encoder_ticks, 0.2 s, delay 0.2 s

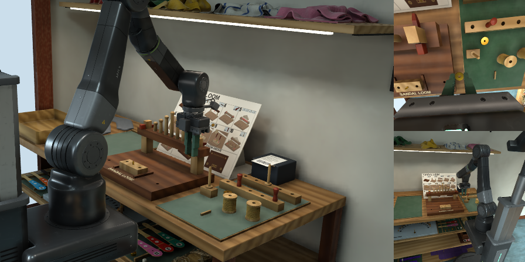R joints -14 31 97 0 52 14, 493 38 148, 0 0 -100, 0 -100 0, 21. Torso joints 480. Base. Camera -524 -1056 626, 66 70 -26, 73 -68 5
1892,2400,3157,2045,2638,2207,21,480,0,0,2048

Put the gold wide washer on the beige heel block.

1740,2401,3184,2052,2610,2354,0,480,0,0,2048
